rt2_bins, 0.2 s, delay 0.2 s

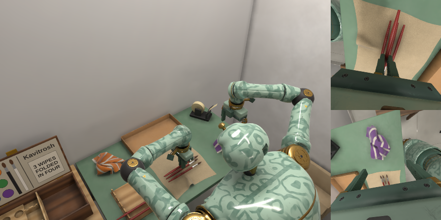R 438 -277 200, 0 1 -100, -100 0 0, 110. L 483 -3 57, -1 0 -100, 100 2 -1, 9. Base. Camera -163 510 1087, 64 -43 -64, -58 -81 -4

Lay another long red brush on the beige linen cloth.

0 128 128 128 128 128 128 0 129 127 118 128 128 128 241 128 128 128
